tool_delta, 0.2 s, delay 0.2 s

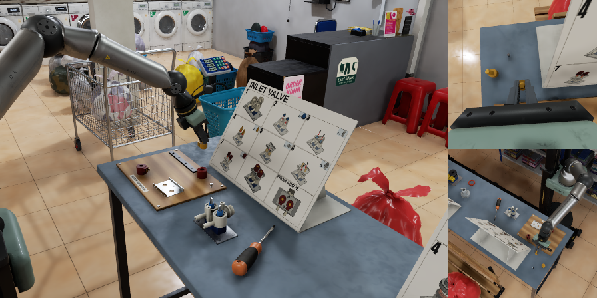R -53 521 1183, 38 89 25, 55 0 -83, 11. Base. Camera 582, 1 43 90, 100 -3 0

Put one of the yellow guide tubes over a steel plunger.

R475582464496499507489 B500500500
